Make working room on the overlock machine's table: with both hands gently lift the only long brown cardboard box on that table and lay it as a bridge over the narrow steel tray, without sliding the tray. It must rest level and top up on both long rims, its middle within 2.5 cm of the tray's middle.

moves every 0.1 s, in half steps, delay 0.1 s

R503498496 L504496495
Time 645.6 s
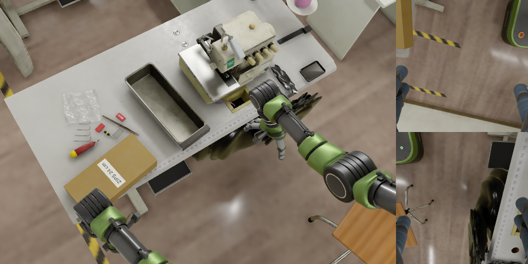C566 R585838392500600500430500572126t500425646i512574647m488574647e616753334 L472826304500600500570500428126t500575645i512426647m488426647e516737258

R496494497501498502500 L501494497503502501500
R488490502505496504500 L496490505506504503500
R468478508509492509500 L485482515511510508500
R448466514515486515500 L474472528516516512500
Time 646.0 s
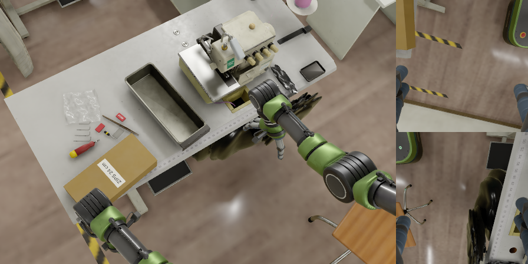C566 R583837393498600502429497570126t500425646i512574647m488574647e616754334 L471825305499600502568503427126t500575645i512426647m488426647e517738258

R428450518519480522500 L463458540523522517500
R412436522523474526500 L454446550529528521500
R398420521527470529500 L450432554534532525500
R389408517530466531500 L448420555536536529500
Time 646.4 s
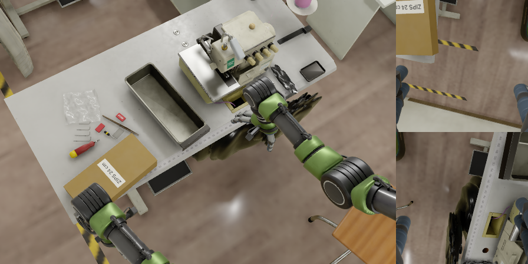C566 R570828397484598513422480559126t500425646i512574647m488574647e614756330 L464817314490598518556520420126t500575645i512426647m488426647e519742256

R387396513530464531500 L449410552535536531500
R388388508530464531500 L451402549536536533500
R390380502530466531500 L456396544534536534500
R393376499530466531500 L460390540534536534500
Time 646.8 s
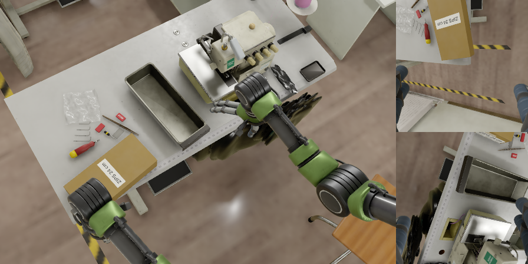C566 R551810400464590524418458538126t500425646i512574647m488574647e611757326 L455802323479589540534545417126t500575645i512426647m488426647e521747253

R395372495530468531500 L467386536534536534500
R399368493530468531500 L470384532534534534500
R400366490529470530500 L472382529535534536500
R401364489529470530500 L476378527535534536500
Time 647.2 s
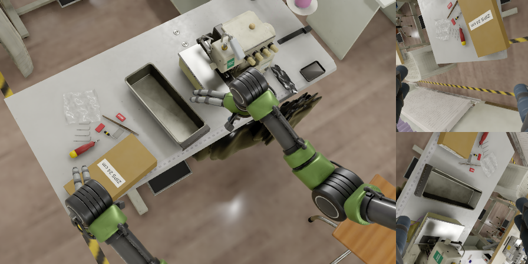C566 R533789399445578530422439514126t500425646i512574647m488574647e608756324 L449783330474575560507564423126t500575645i512426647m488426647e523750250

R403362488529470530500 L478378523534536538500
R403360488529470530500 L479376525534536538500
R405360487529470530500 L481376524535536540500
R405360487531470529500 L483376527536536542500
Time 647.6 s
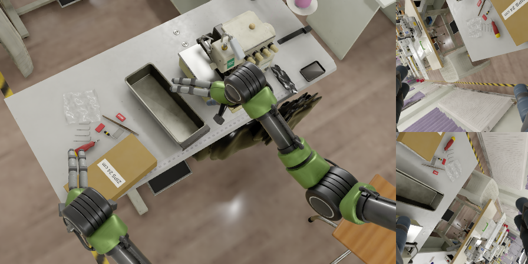C566 R516767398429563531432427491126t500425646i512574647m488574647e602753324 L445763334474556579478576439126t500575645i512426647m488426647e522752247

R405360487531470529500 L485376526534534543500
R406360485531470529500 L485376526535532545500
R409362483530472527500 L485380526535530545500
R414366483529474528500 L485384524533528544500
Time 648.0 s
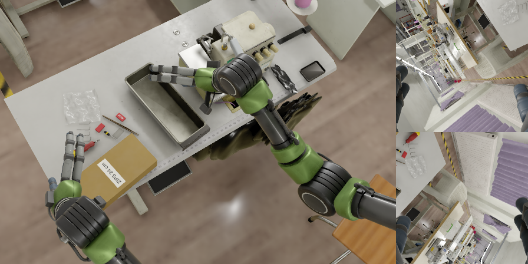C566 R500744396415546527447422467126t500425646i512574647m488574647e596747325 L443743340480534592450577461126t500575645i512426647m488426647e521752245

R423376482527476524500 L485392519531524540500
R434390483525478521500 L488404516527520538500
R451412485520484516500 L492424511522514529500
R467436488514488513500 L497444506517510523500
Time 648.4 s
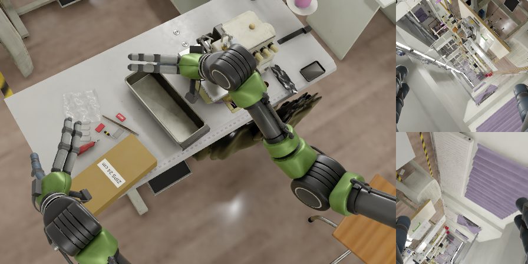C566 R488725394408532521461422451126t500425646i512574647m488574647e590740327 L440727343486515598431569479126t500575645i512426647m488426647e518750245

R480458493509492509500 L499464503
R493478495
L504490498502502504500
R504496498501500502500 L504496498
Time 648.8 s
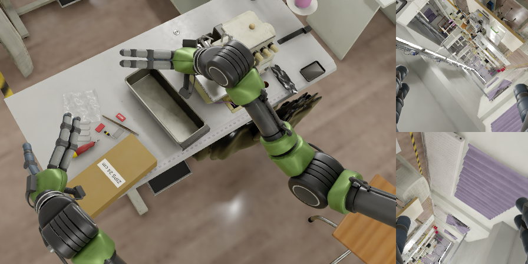C566 R485720393406528519466423446126t500425646i512574647m488574647e589738327 L440722343488510599426566484126t500575645i512426647m488426647e518750245

hold
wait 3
L505498497
R505496497 L506496499
hold
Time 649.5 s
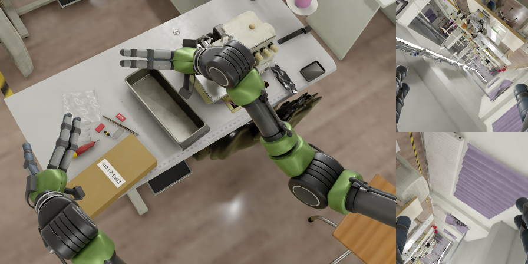C566 R485720393406527520466423446126t500425646i512574647m488574647e589739327 L440722343488510599426565484126t500575645i512426647m488426647e518750244

hold
L504498498
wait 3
R504504500 L504502498
R504512500e499510503 L504512498e499510503
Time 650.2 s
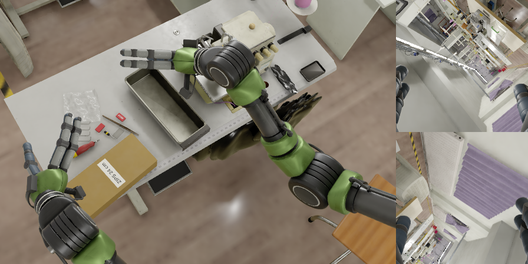C566 R486720392406527520466423446126t500425646i512574647m488574647e589739327 L440722343488510599426565484126t500575645i512426647m488426647e518750244

R504524500e499522503 L504522498e497522504
R504534498e497534504 L504536498e497536504
R502544499e497544504 L502544499e497544504
R502556499e498552501 L502556499e499552503
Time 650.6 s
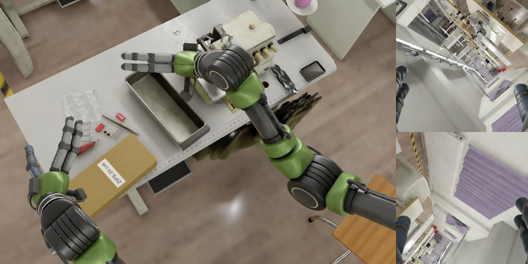C566 R486725393406527520466423446126t500425646i512574647m488574647e589744327 L440728343488510599426565484126t500575645i512426647m488426647e518755244

R502566499e500558500 L502564499e500558500
R504566498e500560500 L504566498e500558500
R504562498e500558500 L504562498e500558500
R504558498e498556501 L504558498e499556503
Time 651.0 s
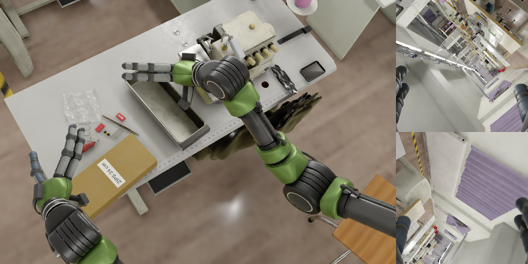C566 R486736393406528520466423446126t500425646i512574647m488574647e590754327 L440738343488510599426565484126t500575645i512426647m488426647e518765244

R504556498e498554501 L504556498e499554503
R504556498e498554501 L504556498e499554503
R504554498e499552503 L504554500e497552504
R504554498e499552503 L504554500e499552503
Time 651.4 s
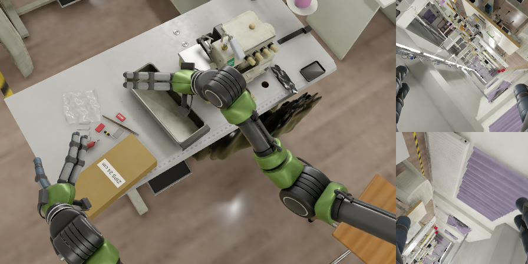C566 R486746393406527520466423446126t500425646i512574647m488574647e590763327 L440748343488510599426565484126t500575645i512426647m488426647e518775244

R504552498e499550503 L502552499e497550504
R504550498e497550504 L502550499e497550504
R504552498e497552504 L502552499e496552502
R502554499e499554503 L504554498e499554503
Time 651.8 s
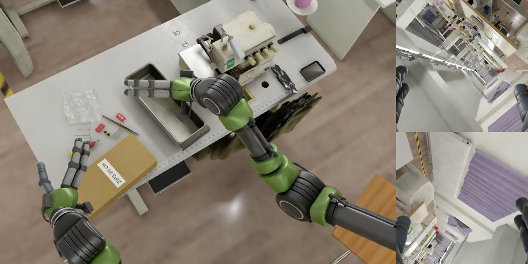C566 R486754392406527520466423446126t500425646i512574647m488574647e590772327 L440757343488510599426565484126t500575645i512426647m488426647e518783244

R502554499e497552504 L504554498e499554503
R502554499e499552503 L504554498e498554501
R504554498e499552503 L504554498e498554501
R504554498e499552503 L502554499e498552501
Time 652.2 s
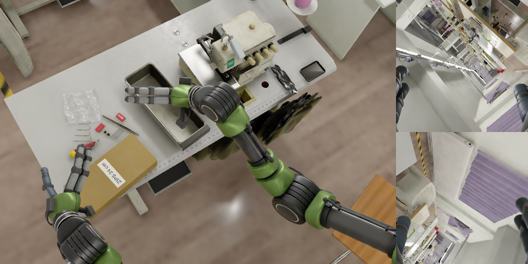C566 R486764393406527520466423446126t500425646i512574647m488574647e590781327 L440766343488510599426565484126t500575645i512426647m488426647e518793244

R504554498e499552503 L502552499e499552503
R502552499e499550503 L502552499e497552504
R502552499e499552503 L504552498e497552504
R502554499e499552503 L504554498e499554503
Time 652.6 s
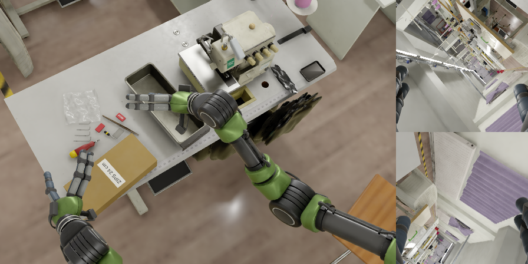C566 R486773392406527520466423446126t500425646i512574647m488574647e590790327 L440775343488510599426565484126t500575645i512426647m488426647e518802244

R504554498e499552503 L504552498e499554503
R504554498e499552503 L502554499e499552503
R504550500e499550503 L502550499e497550504
R504544500e497548504 L502544499e496548505
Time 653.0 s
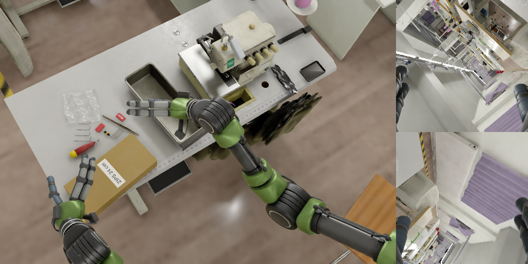C566 R486782392406528520466423446126t500425646i512574647m488574647e590799327 L440784343488510599426565484126t500575645i512426647m488426647e518811244

R502534499e496540505 L504534498e494542506
R502522499e496526505 L504522498e496528505
hold
hold
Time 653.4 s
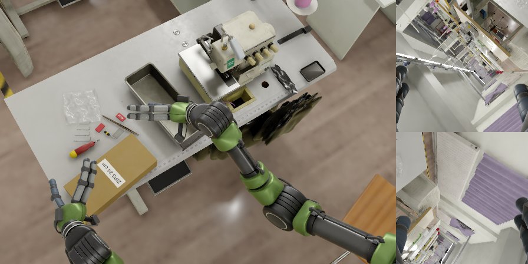C566 R486786393406527520466423446126t500425646i512574647m488574647e589805327 L440788343488510599426565484126t500575645i512426647m488426647e518816244

hold
R504500498
R504504498 L502504499
R502510499e498508501 L502510499e499508503
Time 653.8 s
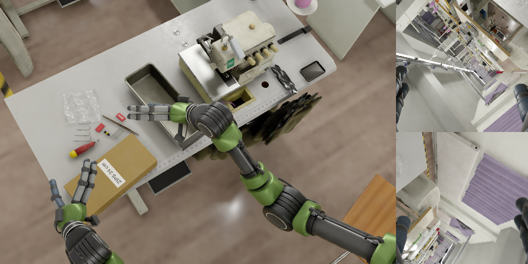C566 R486786393406527520466423446126t500425646i512574647m488574647e589805327 L440789343488510599426565484126t500575645i512426647m488426647e518816244

R502520499e498518501 L502520499e499518503
R502530499e499530503 L502530499e497532504
R502540499e499542503 L503540501e497542504
R504552498e499550503 L503552501e499552503
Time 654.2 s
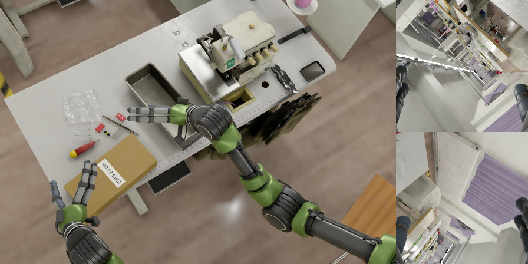C566 R486791393406527520466423446126t500425646i512574647m488574647e589810327 L440793343488510599426565484126t500575645i512426647m488426647e518821244

R504562498e500558500 L502562499e500558500
R504568498e502562499 L502568499e502560499
R502568499e502560499 L504566498e502560499
R502562499e500558500 L504562498e502558499
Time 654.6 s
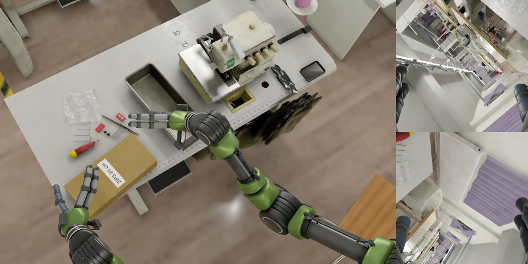C566 R486802392406528520466423446126t500425646i512574647m488574647e589820327 L440804343488510599426565484126t500575645i512426647m488426647e518831244

R502558499e500556500 L504558498e500556500
R504552498e499552503 L502554499e498554501
R504554498e499552503 L502552499e498552501
R504552498e499552503 L502550499e499552503
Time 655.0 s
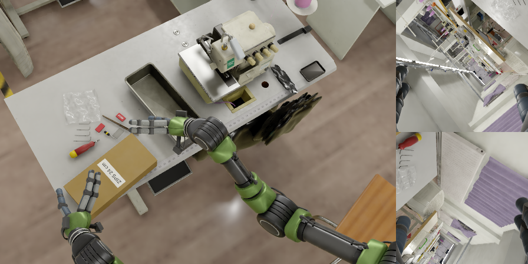C566 R486811392406527520466423446126t500425646i512574647m488574647e590829327 L440813343488510599426565484126t500575645i512426647m488426647e518840244

R502554499e499552503 L502554499e498554501
R502552499e499552503 L502552499e499554503
R502554499e499554503 L502556499e498554501
R502552499e499552503 L502552499e498554501
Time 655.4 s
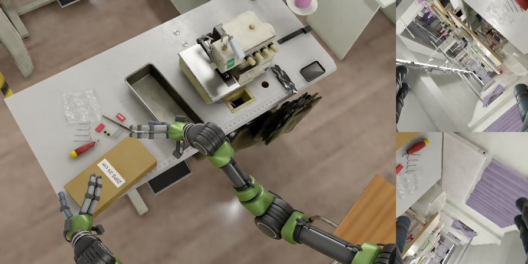C566 R486820392406527520466423446126t500425646i512574647m488574647e589838327 L440822343488510599426565484126t500575645i512426647m488426647e518849244

R503554501e499554503 L504554498e498554501
R503556501e499554503 L504554498e498556501
R504556498e499556503 L504556498e498556501
R504556498e498556501 L502556499e498556501
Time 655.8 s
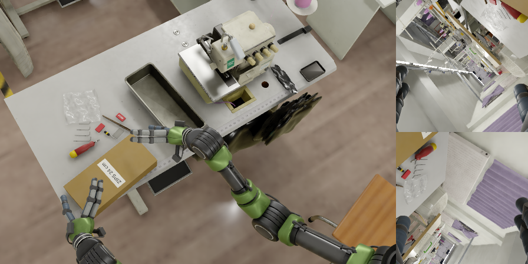C566 R486829393406527520466423446126t500425646i512574647m488574647e589847327 L440831343488510599426565484126t500575645i512426647m488426647e518858244

R502554499e498554501 L502554499e499554503
R502556499e498554501 L502556499e498554501
R502556499e498554501 L502556499e498554501
R502554499e498554501 L502554499e499554503
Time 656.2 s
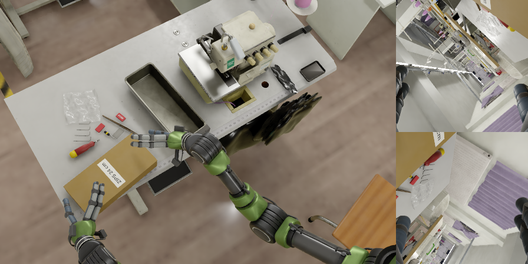C566 R486839393406527520466423446126t500425646i512574647m488574647e589856327 L440841343488510599426565484126t500575645i512426647m488426647e518867244

R502554499e498554501 L502552499e499554503
R502554499e498554501 L502554499e499554503
R504552498e498554501 L502552499e499554503
R504546498e497550504 L502546499e497552504
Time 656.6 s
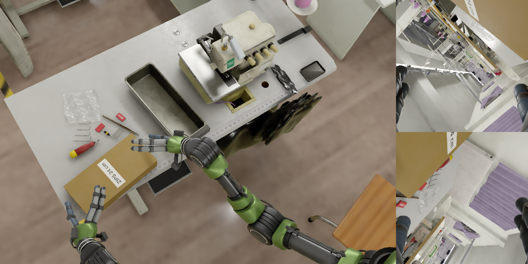C566 R486848392406527520466423446126t500425646i512574647m488574647e589865327 L440850343488510599426565484126t500575645i512426647m488426647e518877244

R502536499e496542505 L502536499e496544505
R502524499e497530504 L502524499e497532504
hold
hold
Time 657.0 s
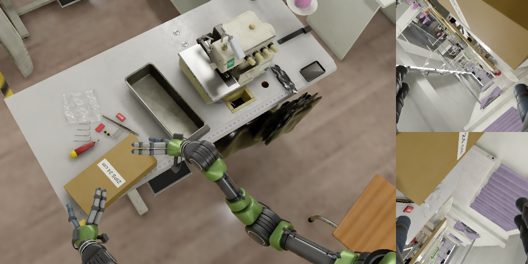C566 R486853392406527520466423446126t500425646i512574647m488574647e589871327 L440855343488510599426565484126t500575645i512426647m488426647e518883245

hold
hold
R502512499 L501512502
R499524498 L502524504
R495538496 L504538507
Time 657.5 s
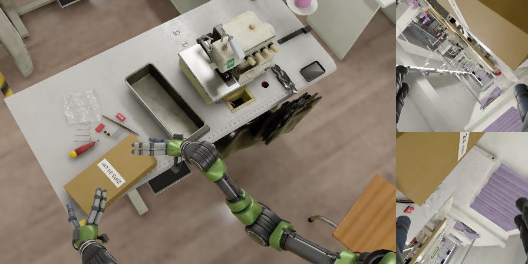C566 R486854392406527520466423446126t500425646i512574647m488574647e589872327 L440856343488510599426565484126t500575645i512426647m488426647e518883244

R492546493 L506546511
R490546490 L508546511
R489538488 L513536511
R488524486 L516524512
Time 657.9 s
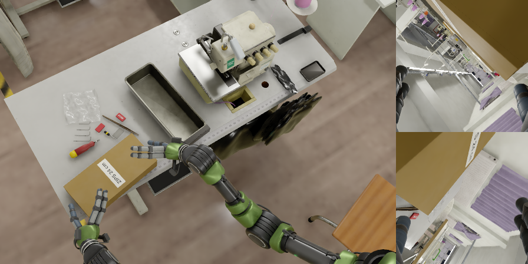C566 R484861391406527520466423446126t500425646i512574647m488574647e590875325 L441863345488510599426565484126t500575645i512426647m488426647e520885244

R488512486 L516514514
R487504484 L516506514
R488502486 L516500514
R491500487 L515498510
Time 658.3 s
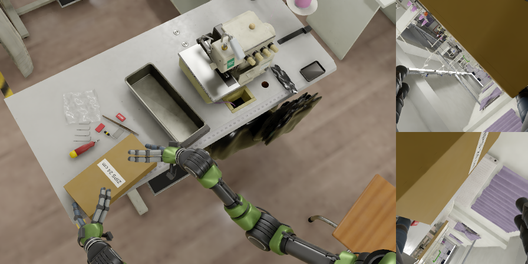C566 R482863389406527520466423446126t500425646i512574647m488574647e590875323 L443866347488510599426565484126t500575645i512426647m488426647e522886244

R492500489498500501500 L512498510
R493500490 L511498508
R494498492t500503502 L508498507t500496502
R496492493t500505502 L508490507t500494503
